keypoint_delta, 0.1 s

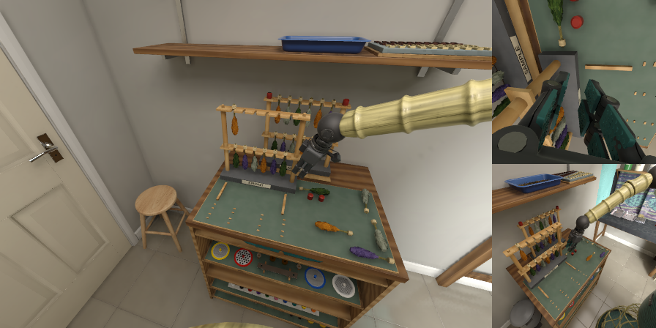R 216 462 582, -16 93 33, -60 17 -78, 25. Camera 648, 0 60 80, 100 0 0

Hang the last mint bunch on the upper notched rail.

R531533525496511476506506468
